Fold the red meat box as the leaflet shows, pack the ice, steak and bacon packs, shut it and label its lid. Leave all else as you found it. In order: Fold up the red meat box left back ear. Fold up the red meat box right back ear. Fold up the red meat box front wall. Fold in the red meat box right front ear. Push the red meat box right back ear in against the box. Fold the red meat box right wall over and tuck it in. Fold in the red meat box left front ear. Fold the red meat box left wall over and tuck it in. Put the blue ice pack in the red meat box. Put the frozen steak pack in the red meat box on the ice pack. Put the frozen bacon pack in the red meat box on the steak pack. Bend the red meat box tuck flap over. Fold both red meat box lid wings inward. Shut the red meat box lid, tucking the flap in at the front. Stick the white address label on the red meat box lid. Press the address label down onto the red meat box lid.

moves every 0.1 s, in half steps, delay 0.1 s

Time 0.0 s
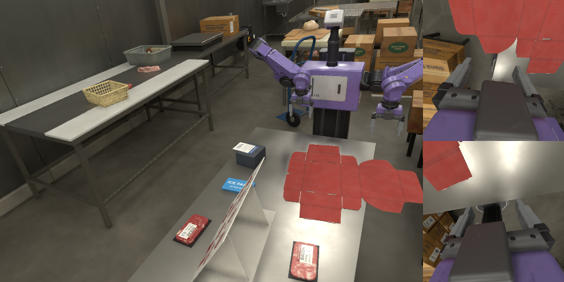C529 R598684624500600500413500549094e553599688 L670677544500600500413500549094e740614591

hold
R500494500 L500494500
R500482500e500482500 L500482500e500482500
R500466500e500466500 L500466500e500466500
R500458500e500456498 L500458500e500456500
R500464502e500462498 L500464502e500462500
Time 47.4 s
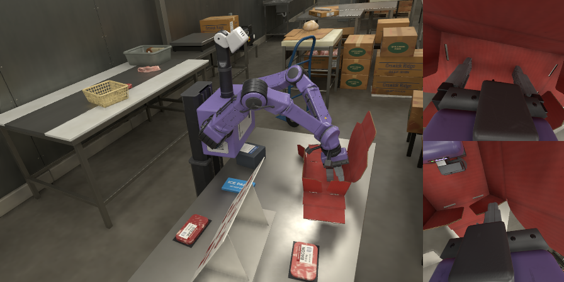C529 R605697496532594489589466471000e522596498 L609718533510599497469500405094e587620604

R477516506 L500508500
L500492500
R496506498500500500500 L500474500
L498462500
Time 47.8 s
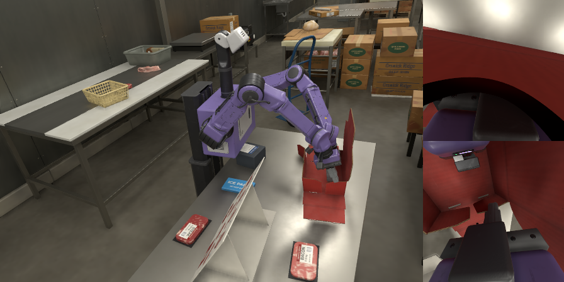C529 R601699498536592489588462471000e520592502 L609718533510599497469500405094e587619605

R500504498 L500462500
hold
hold
hold
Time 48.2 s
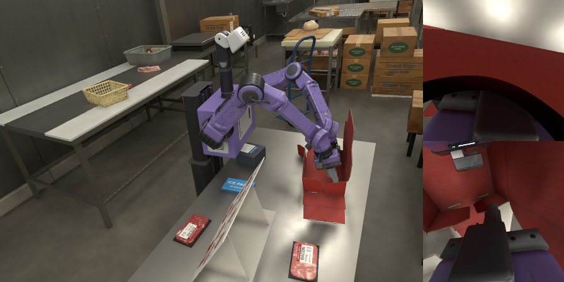C529 R601699497537592489588462471000e520591502 L609713533510599497469500405094e586616606

hold
L505468513500500500460e504482523
L507434525500500500460e504464541
L514406540500500500465
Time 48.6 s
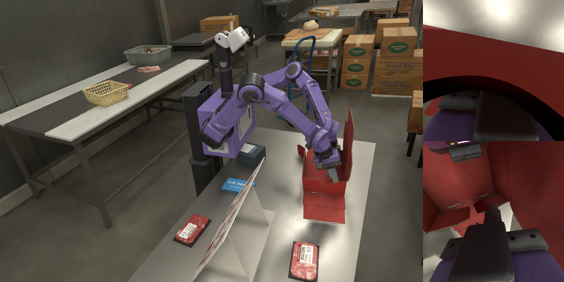C529 R601699497536592489588462471000e520591502 L609711534510599497469500405062e586616606

L516402552
L521420569
L525446585
L529474600e508474591
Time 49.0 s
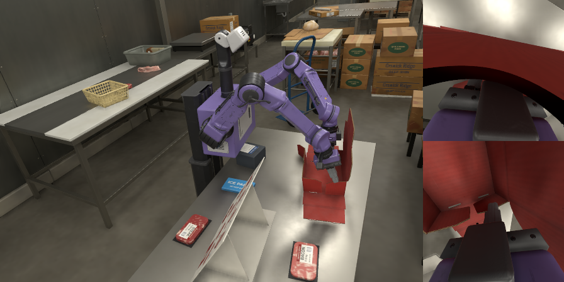C529 R601699497536592489588462471000e520591502 L612696544511599496469500405042e586605619

L529502600e513488588
L524536577e518508558
L515570548e520522520
L506594519e521534490
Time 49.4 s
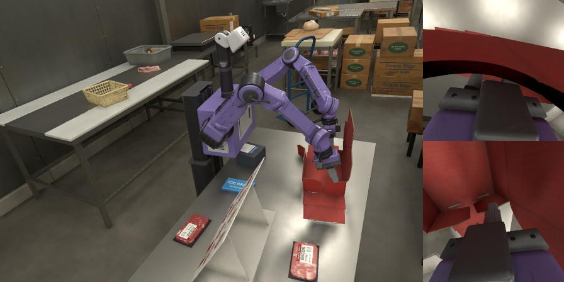C529 R601699498536592488588462471000e520591502 L616698557510599496469500405042e588605630

L501604506e523542474
L500596500
L500582500
L500562500
